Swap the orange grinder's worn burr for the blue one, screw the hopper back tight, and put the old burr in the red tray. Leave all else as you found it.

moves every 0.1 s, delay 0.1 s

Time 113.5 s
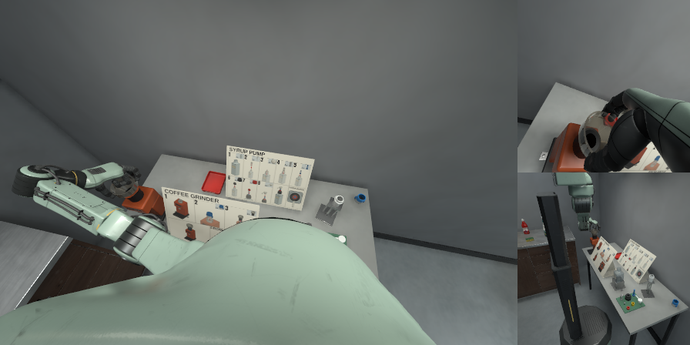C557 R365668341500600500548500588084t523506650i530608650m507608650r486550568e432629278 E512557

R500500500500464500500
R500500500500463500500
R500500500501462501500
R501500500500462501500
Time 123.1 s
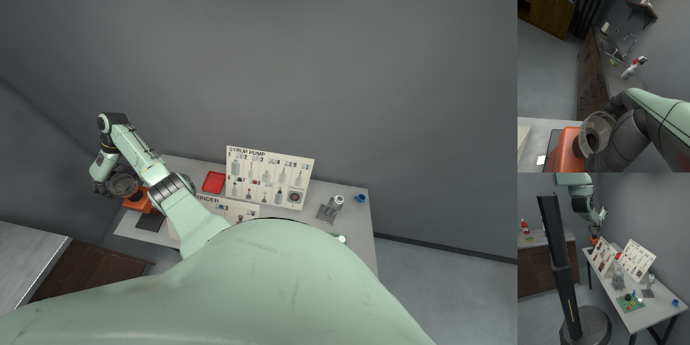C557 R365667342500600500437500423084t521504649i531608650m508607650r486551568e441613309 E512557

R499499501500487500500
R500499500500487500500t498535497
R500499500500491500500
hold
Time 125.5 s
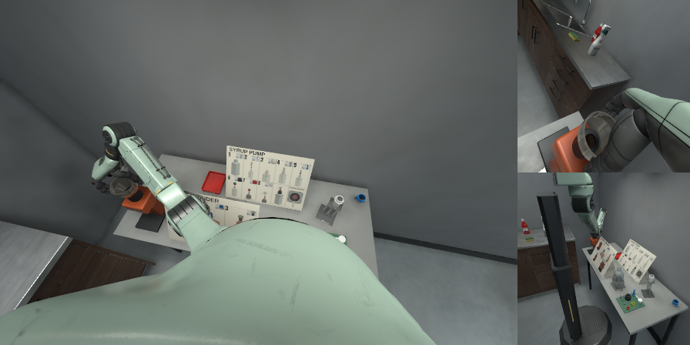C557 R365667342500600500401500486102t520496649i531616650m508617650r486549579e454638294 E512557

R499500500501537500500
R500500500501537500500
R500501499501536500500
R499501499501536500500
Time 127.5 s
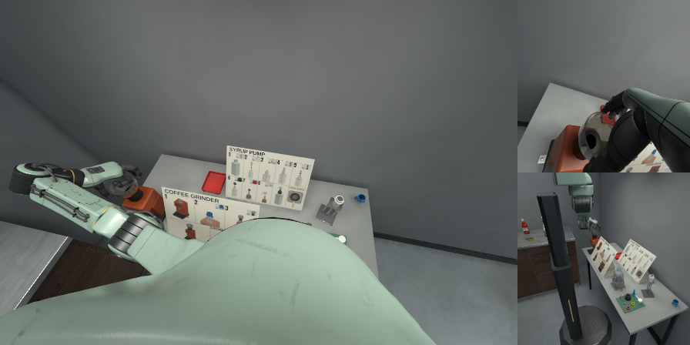C557 R365667342500600501561499579102t520496649i531616650m508617650r486549579e427622280 E512557

R499500500499498500500t500505500i499496500m500496500
R500500500500497500500t500508500i499493500m500492500
R501500500500496500500t500510500i500490500m500490500
R500499499500493500500t500502500i500501500m500500499
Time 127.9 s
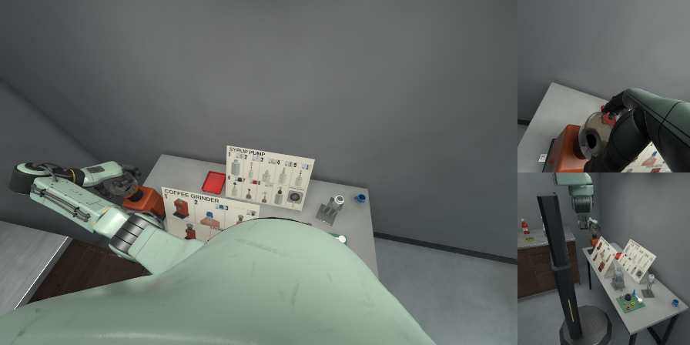C557 R365667342500600500558500581090t520502649i530611650m508611650r486549579e428623279 E512557

R500499500500487500500t500507501i500500501m500499500r500500499
R500499500500477501500t500520500i499493500m500492499r500500497
R501500500500469501500t501534498i499484500m500485499r500500496
R502500501500465500500t501534497i499485500m500484498
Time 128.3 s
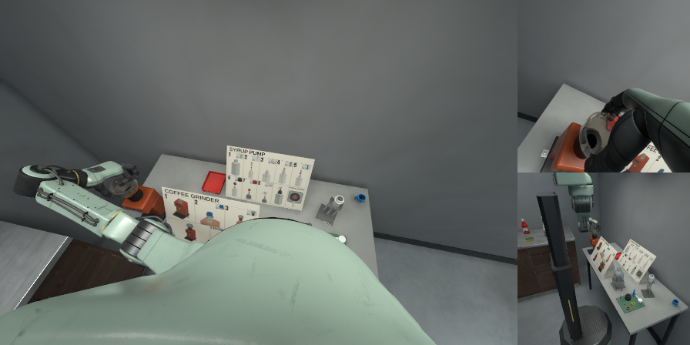C557 R365667342500600500534500594085t521505649i530609650m508610650r486549577e436633277 E512557

R502500501500463500500t501536496i499483500m500482498r500500497
R502500501500462501500r500500497
R501500501500462501500i499483500r500501497
R501500502500463501500t500535496r500501497
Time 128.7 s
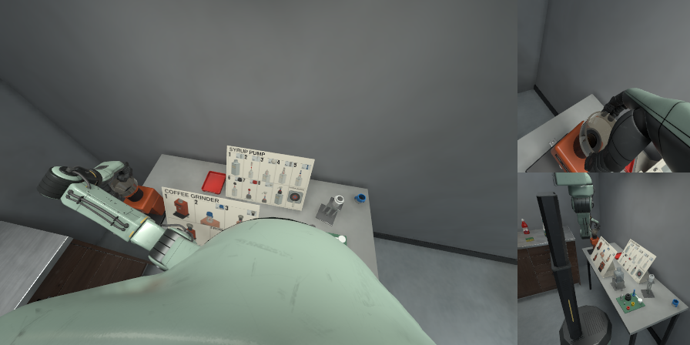C557 R365667341501600500478501597084t521506649i531609650m508609650r486549573e447643276 E512557

R501500502500463501500
R501500502500462501500r500501497
R501500502500462501500
R500500502500463501500
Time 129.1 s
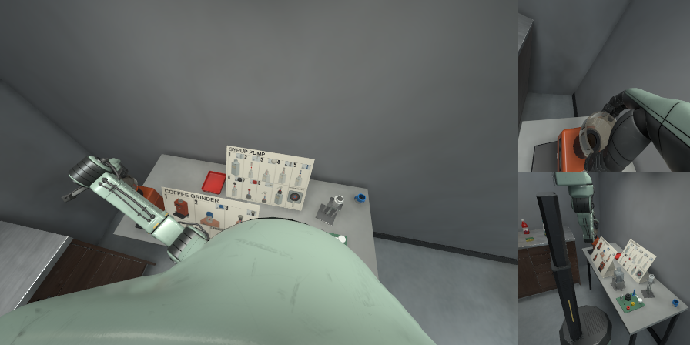C557 R365667341501600500428500569084t521506649i531608650m508609650r486550570e454646281 E512557

R500500502500463501500r500501498
R500500502499463501500
R499500502499463500500
R499500502499462500500
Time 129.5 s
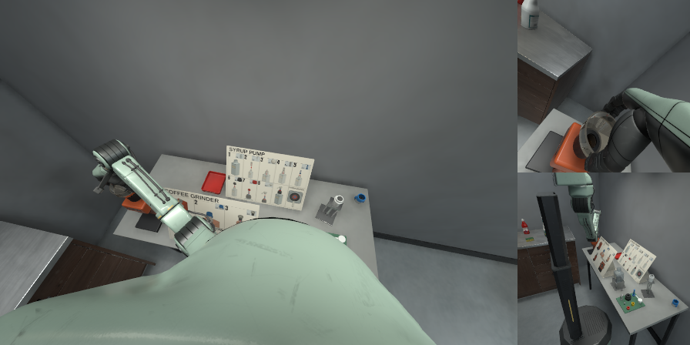C557 R365667341501600501402501520084t521506649i531608650m508609650r486551568e455642290 E512557

R499500502499462501500
R499500502499463501500
R499499502499463500500
R499499501499466500500
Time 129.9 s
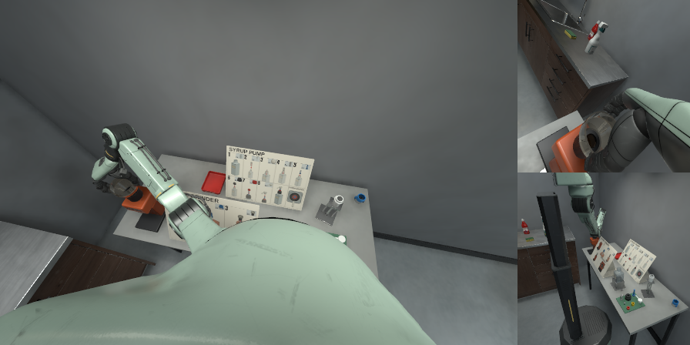C557 R365666342500600501407500463084t522505649i531608650m508608650r486551567e449630301 E512557

R499500501499470500500
R499499501499474500500
R499499500500479500500
R498499500500483500500
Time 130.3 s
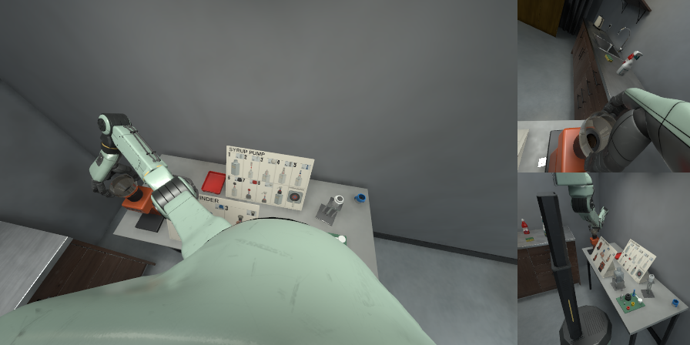C557 R365666342500600500432500427084t522505649i531608650m508608650r486551567e442616308 E512557

R498500501499485500500t498536496
R498500500499486500500
R498500500500487500500
R499499500500492500500
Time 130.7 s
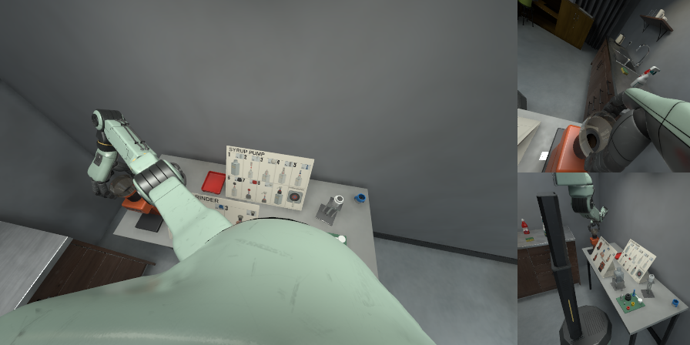C557 R365666342500600500450500413084t522505649i531608650m508608650r486551567e436602312 E512557

hold
hold
R500500500
hold
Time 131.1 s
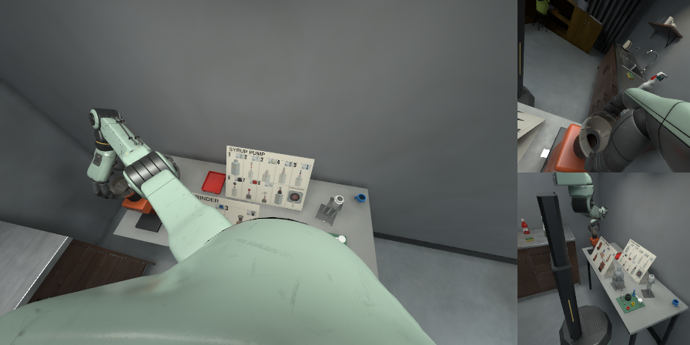C557 R365666342500600500454500411084t521506649i531608650m508609650r486551567e436601312 E512557

hold
hold
R499500500t499531497i499486500m500485498
R498500500500501500500t499513500i499494500m500494500
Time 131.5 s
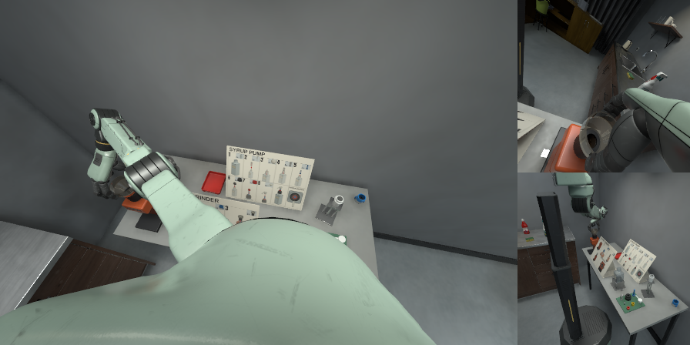C557 R365666342500600500454500411084t521506649i531608650m508609650r486551567e436601312 E512557

R498500500500502500500t500499500i500501500m500500501
R498500500500503500500m500501500
R498500500500503500500i500501500
R499500500499504500500t499500500i500501500m500501499
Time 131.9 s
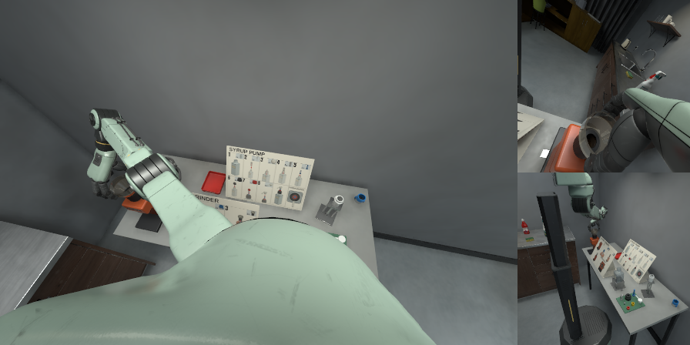C557 R365666342500600501452501412088t521503649i532610650m509610650r486551567e437603311 E512557

R500499500499508500500t499499500i500502500m500502500
R500500499500513500500t499494500i500506500m500506500r500499502
R501500499500518500500t499492500i499507500r500499506
R501500499500521500500t499494500i499505500r500499506
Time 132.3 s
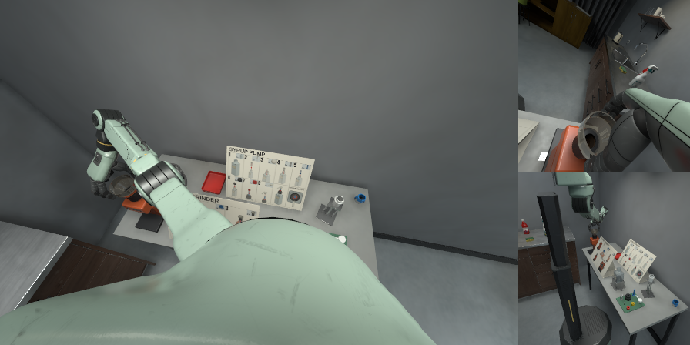C557 R365666342500600500439500421096t520499649i532614650m509614650r486551569e441614308 E512557

R501500500500522501500t499498500i499501500r500499507
R501501500500526500500t500501500r500499506
R500501500500531500500t500501500r500498505
R500501500500534500500
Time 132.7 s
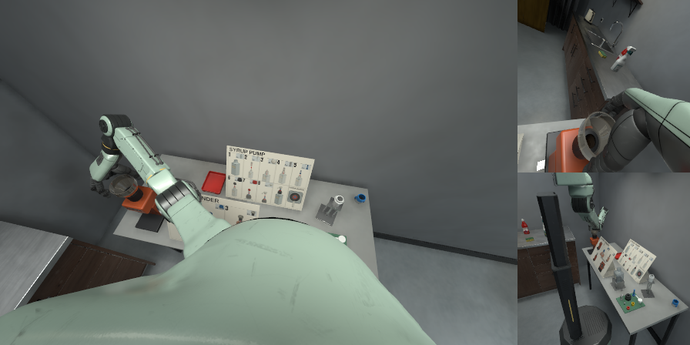C557 R365666342500600500413500450102t520495649i531617650m509616650r486549577e449629301 E512557

R500500500500535500500
R500500499500536500500r500500501
R500500499501537500500
R500500500501537500500
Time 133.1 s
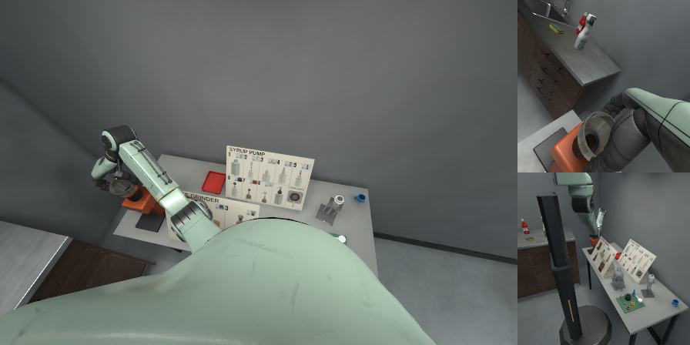C557 R365666342500600499400500503102t520495649i530617650m509616650r486548580e455641290 E512557

R500500500501536500500
R500501500501536500500
R500501499500536499500
R499501499500537499500
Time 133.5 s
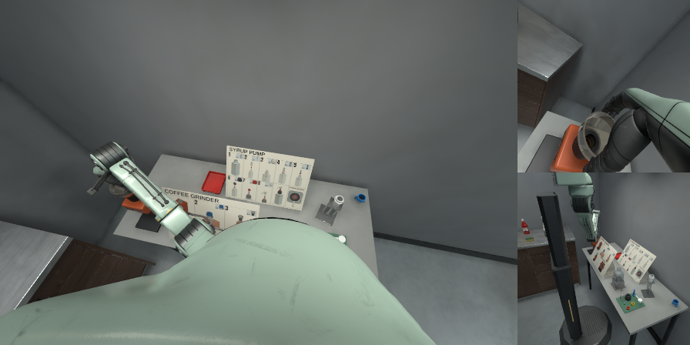C557 R365666342499600499418500557102t520496649i530617650m509616650r486548580e455646281 E512557

R499500500501537499500
R499500500501537499500
R499500500501537499500
R499500499500536499500
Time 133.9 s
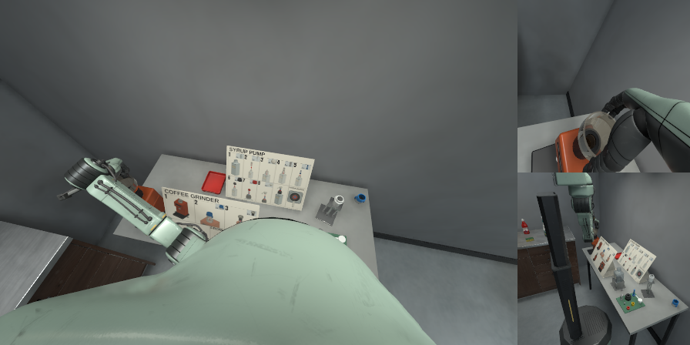C557 R365666342499600500462500592102t520496649i530617650m509616650r486548580e448644277 E512557

R499500499500536498500
R500500500500537498500
R500500500500537499500
R500500499500535499500
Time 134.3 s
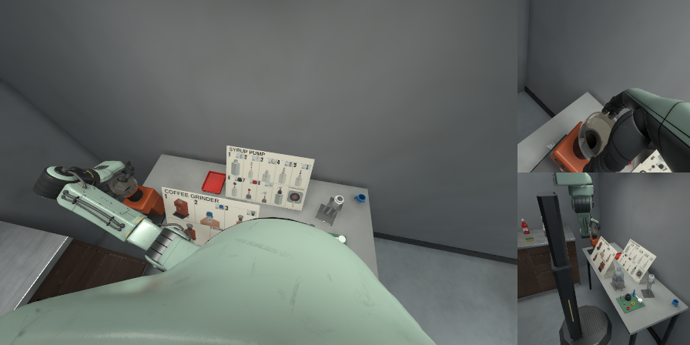C557 R365666342499600500518500598102t520495649i530617650m509616650r486548580e437634277 E512557

R500500500500533498500
R500499500500528498500
R500498499500516499500
R500499499
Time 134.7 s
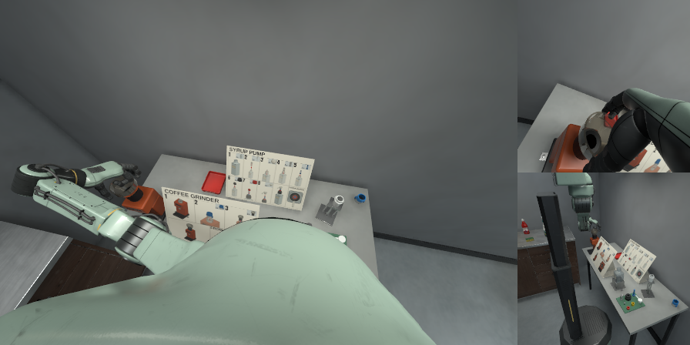C557 R365666342500600500559500580102t520495649i530617650m509616650r486548580e428622280 E512557

hold
R501499500500500500500
hold
Rt500501500i500499500m499497501
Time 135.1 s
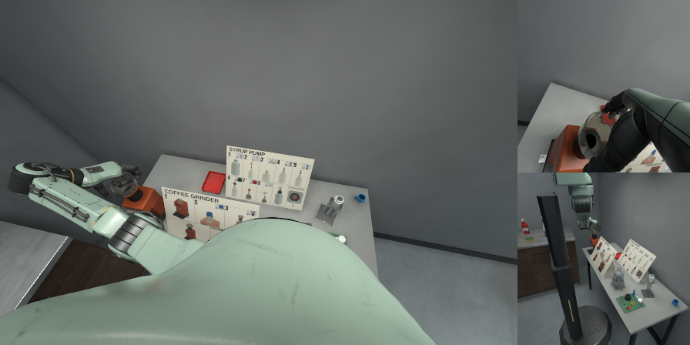C557 R365666342500600500561500579102t520495649i530617650m509616650r486548580e427622280 E512557

R500501500499499500500t500505500i500496500m499494501
R500501500499498500500t500508500i500493500m500491500
R500500500500497500500t500510500i500490500m500490500
R500499500500496500500t500509500i500491500m500496500
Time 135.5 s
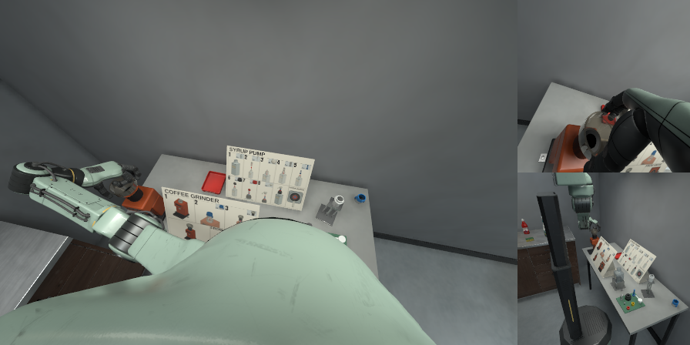C557 R365666342500600500559500581089t520502649i530611650m508609650r486548580e428622280 E512557

R500499500500492500500t500506500i500501500r500500499
R500499500500486500500t500520501i500495501m500491499r500500497
R500499499500477500500t501533499i499488501m500484498r500500496
R501499500500468501500t501534498i499485500m500483497r500500496
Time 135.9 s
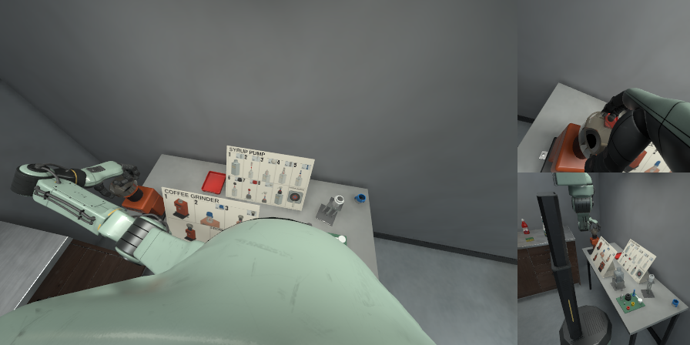C557 R365666342501600499544500590085t520505649i531609651m508609650r486548578e433629278 E512557

R501499501500464501500t501534497i499484500m500480497r500500496
R501499501500463500500r500500497
R501499501500463500500r500501497
R500498501500463501500r500501497
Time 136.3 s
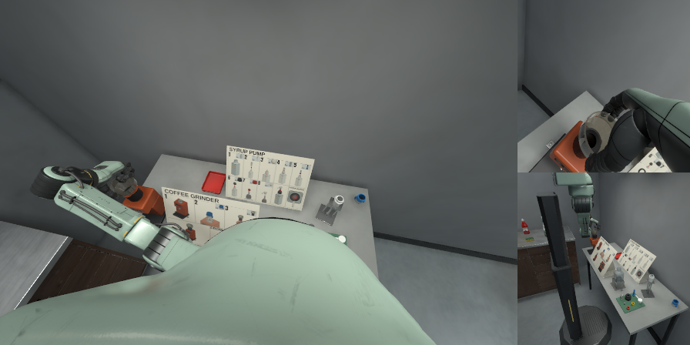C557 R365666342501600499490501600084t520505649i531608651m507608650r486548573e445641276 E512557

R500498501500463501500
R500498501500463501500r500501497
R500498501500463501500
R500498501500463501500
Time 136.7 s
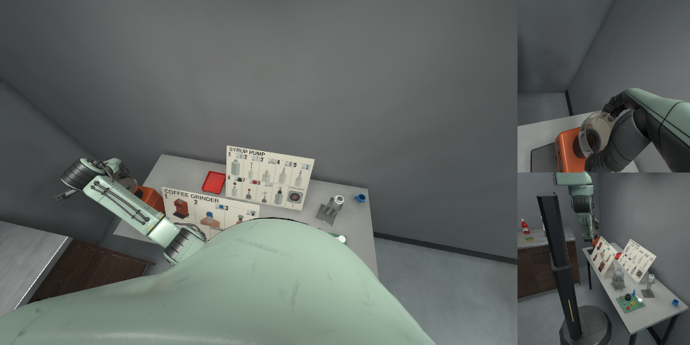C557 R365666341501600500438501578084t520505649i531608651m507608650r486550570e453645279 E512557

R500498501499463501500r500501498
R500498501499463501500
R500497501499462501500
R500497501499462501500
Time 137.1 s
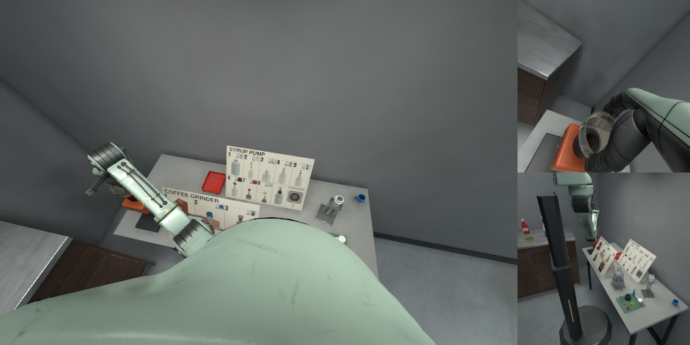C557 R365666341501600501405501532084t520505649i531608651m507608650r486551567e455643287 E512557

R499497501499463501500
R500497501499463500500
R500497501499463500500
R499497501499463500500
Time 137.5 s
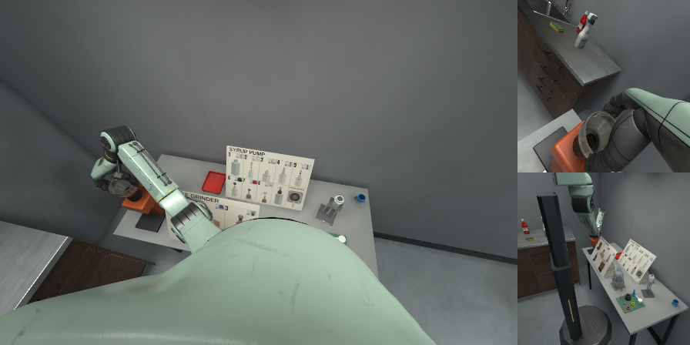C557 R365666342501600501403501475084t521505649i531608651m507608650r486551567e451633298 E512557

R500497501499466500500
R500496500499470500500t498535497r500501500
R499496500499474500500
R500498500499480500500
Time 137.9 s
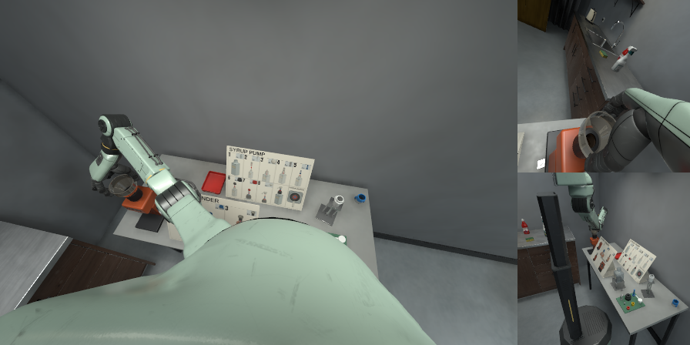C557 R365665342500600501427501431084t520505649i531608651m507608650r486551567e443618307 E512557

R501499500499484500500
R500499500500485500500
R500498500500485500500
R500498499500489500500
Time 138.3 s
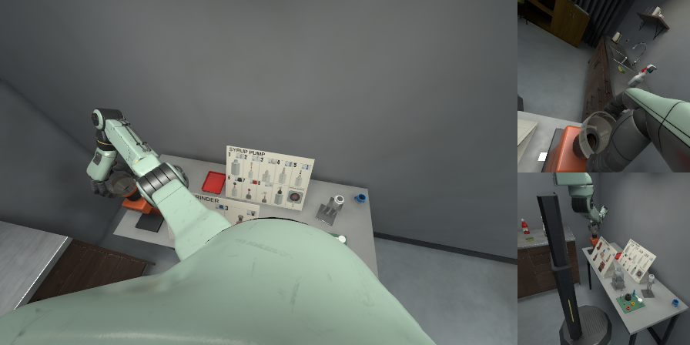C557 R365665342500600500448500415084t519505649i531608651m507608650r486552567e437604311 E512557

R500499499500495500500t501534497i498485500m501481497
hold
R500499500
hold
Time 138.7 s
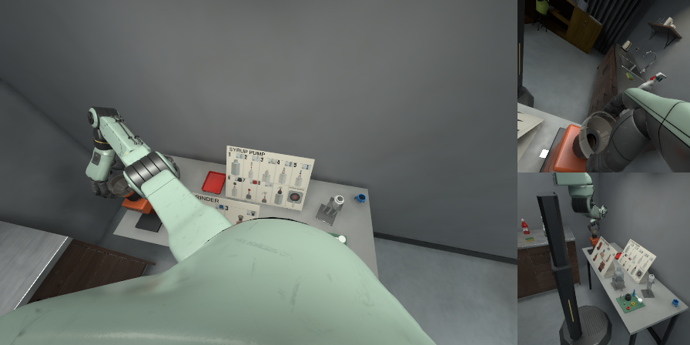C557 R365665342500600500454500411084t519505649i531608651m508608650r486552567e436601312 E512557

hold
R500497500
R500494500
R500491499
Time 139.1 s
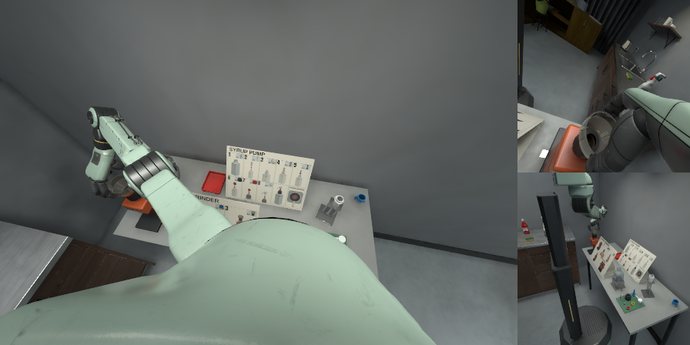C557 R365664342500600500454500411084t519505649i531608651m508608650r486552567e436601312 E512557

R501488499t502534497
R500485500500503500500
R501484501500506500500
R503482504500508500500
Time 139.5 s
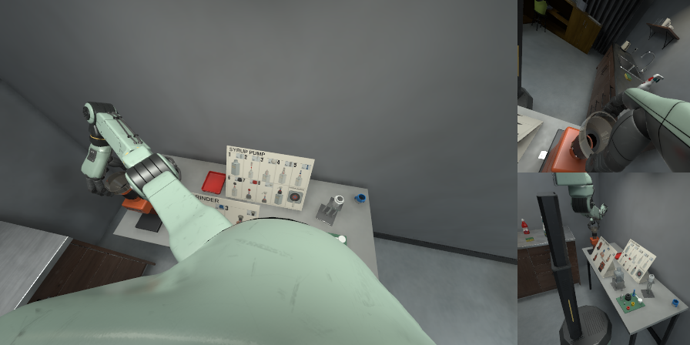C557 R365658342500600500451500413084t519505649i531608651m508608650r486552567e437605311 E512557

R506481508500509500500
R511483517500511500500
R516489526499514500500
R520497533499516500500
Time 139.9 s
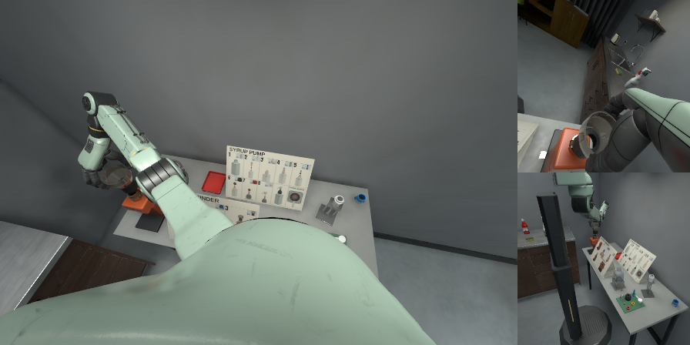C557 R368651348500600501438500421084t519505649i531608651m508608650r486552567e443608314 E512557

R523502537500517500500
R524505538500518500500
R523509537500518500500
R522517534501518500500
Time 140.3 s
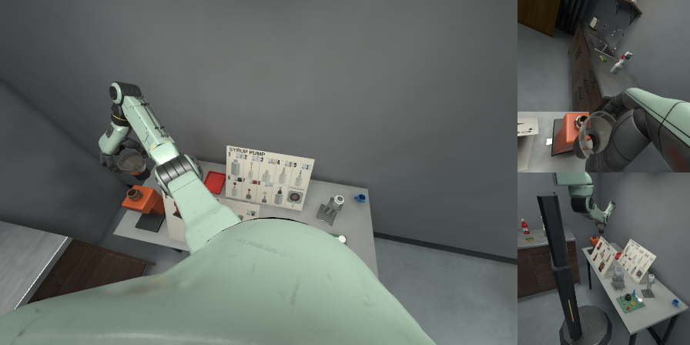C557 R378652364500600500419499441084t519505649i531608651m508608650r486552567e451611319 E512557

R520524531501518500500
R516530527501518500500t503534497
R513536522501518500500
R510540517501518500500
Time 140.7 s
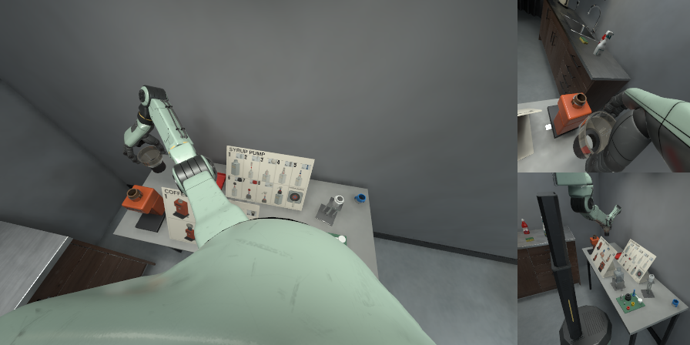C557 R386664377500600500406500466084t520505649i531608651m508608650r486552567e459617320 E512557

R508542513501518500500
R507543510501518500500
R505543508501518500500
R503544505501518500500
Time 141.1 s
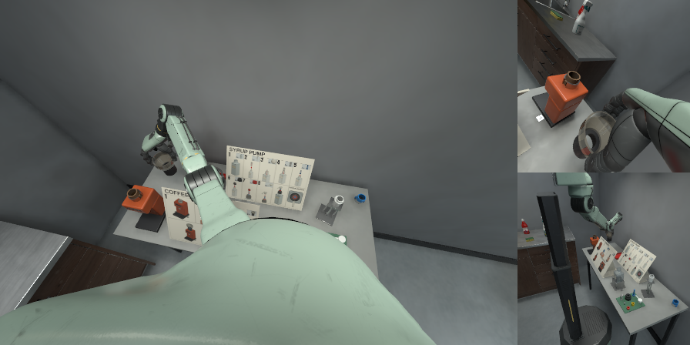C557 R390683383500600499400500493084t521505649i531608651m508608650r486552567e464626316 E512557

R502543503501517500500
R501540502501515500500
R500536501501514501500
R500532500501513501500
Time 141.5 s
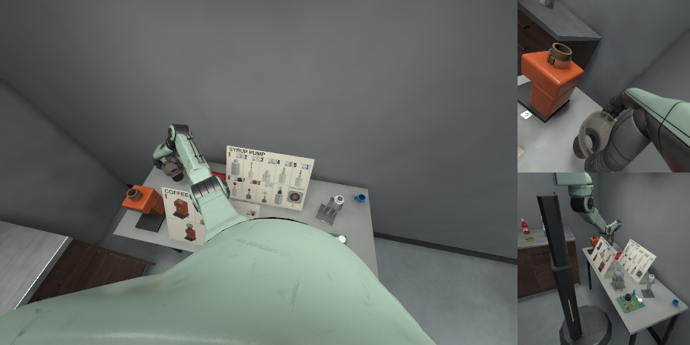C557 R391701385500600499402501519084t521505649i531608651m508608650r486552567e465631311 E512557

R500528499501511500500
R499523499502508500500
R499519499501504500500
R500515499
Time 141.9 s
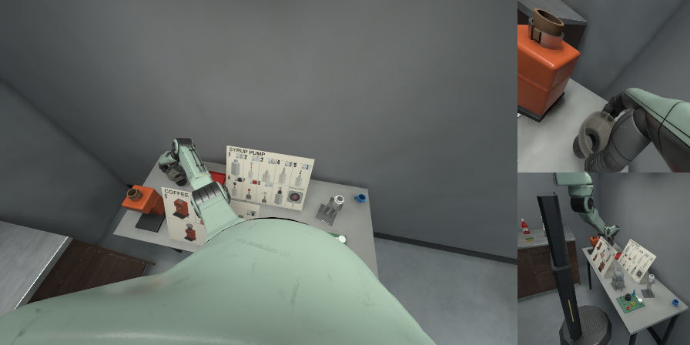C557 R391713385500600500406500533084t521505649i531608651m508608650r486552567e465633309 E512557

R500510500501501500500t500534497i497485500
R500505500
hold
hold
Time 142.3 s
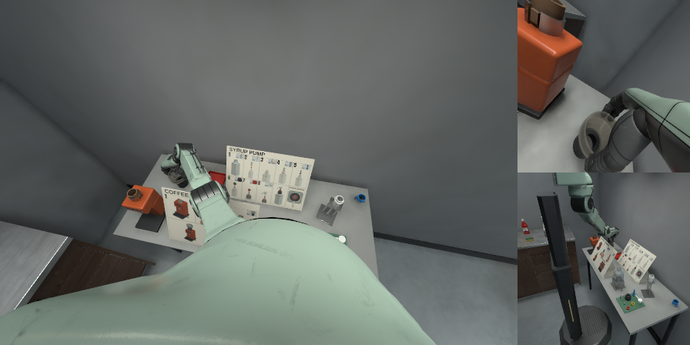C557 R391717385500600500406500534084t520505649i530608650m508608650r486552567e464632310 E512557

Rt500517500i499492500m501491499
Rt501500500i501500500m500499500
Rt500499500i500501500m500501500
hold
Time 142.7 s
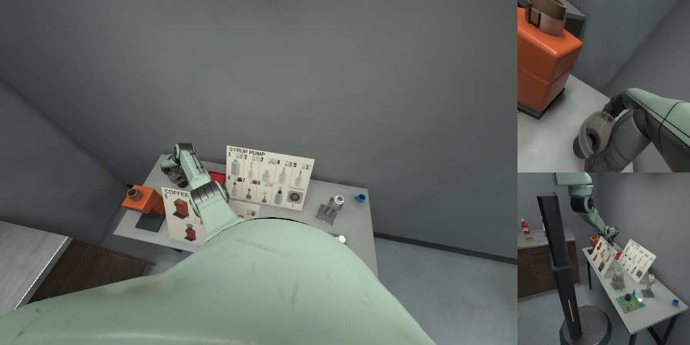C557 R391717385500600500406500534086t520503649i531609650m508609650r486552567e464632310 E512557

Rt500500501i499501500m500501500
Rm500501500
Rt500496500i500505500m500505500r500500501
Rt500491499i500511500m501511500r500498505
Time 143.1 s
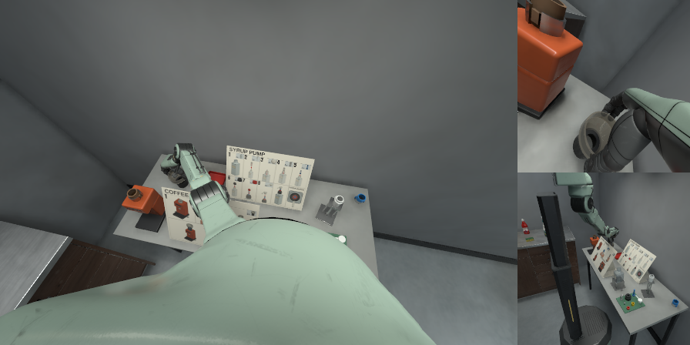C557 R391717385500600500406500534089t520502650i530610650m508611650r486552567e464633310 E512557

Rt499491499r500499506
Ri500504499m500505499r500499506
Rr500499506
Rm500499500r500499505
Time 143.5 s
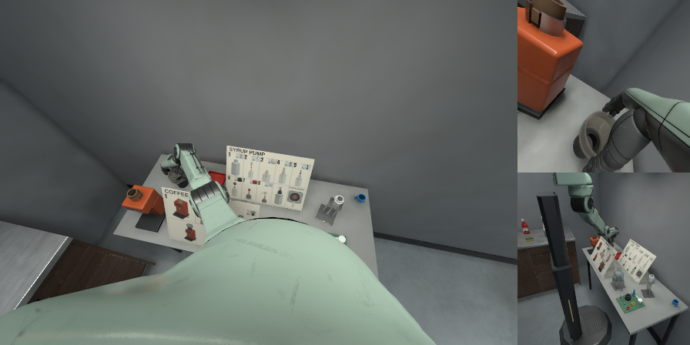C557 R391717385500600500406500534108t519493649i530620650m508620650r486550574e464633310 E512557

Rr500498504
hold
Rr500499502
R500495500500502500500t500503500i500495500m500496500
